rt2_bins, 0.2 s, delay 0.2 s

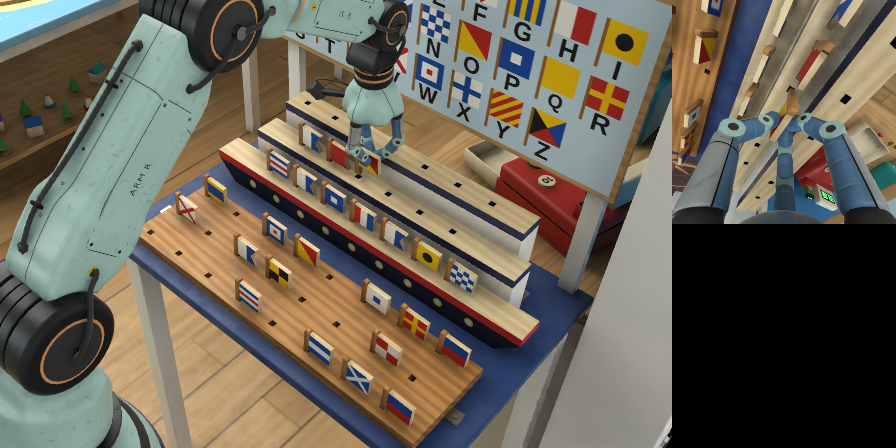R 568 28 926, 5 0 -100, 100 -1 5, 4, tips 0 -13 147, 6 6 144, -6 6 144. Base. Camera -236 -592 1733, 55 47 -69, 67 -74 2

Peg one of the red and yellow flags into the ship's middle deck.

0 129 128 124 128 128 128 255 128 128 128 128 128 128 128 128 128 128 128 128
